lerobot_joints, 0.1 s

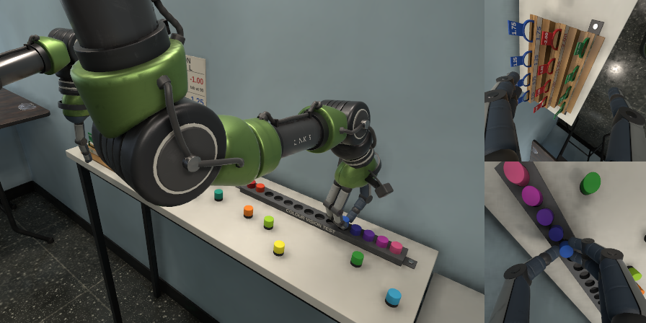R joints 21 6 80 -12 -49 -160, 522 -408 39, -3 2 -100, -81 58 3, 11, tips 0 -15 144, 12 13 146, -12 13 146. L joints 0 -4 102 0 -109 0, 482 221 99, 48 0 -88, -88 0 -48, 126, tips 0 75 145, 12 -74 147, -12 -74 147. Torso joints 805. Base. Camera -77 -451 472, 79 38 -48, 45 -89 3
{"right_j1.pos": 20.9, "right_j2.pos": 6.1, "right_j3.pos": 79.8, "right_j4.pos": -12.2, "right_j5.pos": -49.2, "right_j6.pos": -160.3, "right_grip.pos": 9, "right_thumb_x.pos": 0.0, "right_thumb_y.pos": -15.1, "right_thumb_z.pos": 144.2, "right_index_x.pos": 11.5, "right_index_y.pos": 12.8, "right_index_z.pos": 146.1, "right_middle_x.pos": -11.5, "right_middle_y.pos": 12.8, "right_middle_z.pos": 146.0, "left_j1.pos": 0.0, "left_j2.pos": -4.1, "left_j3.pos": 102.0, "left_j4.pos": 0.0, "left_j5.pos": -109.3, "left_j6.pos": 0.0, "left_grip.pos": 100, "left_thumb_x.pos": 0.0, "left_thumb_y.pos": 75.2, "left_thumb_z.pos": 145.4, "left_index_x.pos": 11.5, "left_index_y.pos": -74.1, "left_index_z.pos": 146.5, "left_middle_x.pos": -11.5, "left_middle_y.pos": -74.1, "left_middle_z.pos": 146.5, "t1.pos": 804.7, "forward.pos": 0.0, "left.pos": 0.0, "turn_left.pos": 0.0}

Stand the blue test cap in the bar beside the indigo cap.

{"right_j1.pos": 21.1, "right_j2.pos": 6.3, "right_j3.pos": 78.2, "right_j4.pos": -12.3, "right_j5.pos": -47.7, "right_j6.pos": -160.1, "right_grip.pos": 0, "right_thumb_x.pos": 0.0, "right_thumb_y.pos": -4.6, "right_thumb_z.pos": 140.4, "right_index_x.pos": 11.5, "right_index_y.pos": 4.4, "right_index_z.pos": 142.8, "right_middle_x.pos": -11.5, "right_middle_y.pos": 4.5, "right_middle_z.pos": 142.9, "left_j1.pos": 0.0, "left_j2.pos": -4.1, "left_j3.pos": 102.0, "left_j4.pos": 0.0, "left_j5.pos": -109.3, "left_j6.pos": 0.0, "left_grip.pos": 100, "left_thumb_x.pos": 0.0, "left_thumb_y.pos": 75.2, "left_thumb_z.pos": 145.4, "left_index_x.pos": 11.5, "left_index_y.pos": -74.1, "left_index_z.pos": 146.5, "left_middle_x.pos": -11.5, "left_middle_y.pos": -74.1, "left_middle_z.pos": 146.5, "t1.pos": 804.7, "forward.pos": -0.1, "left.pos": 0.1, "turn_left.pos": 0.0}
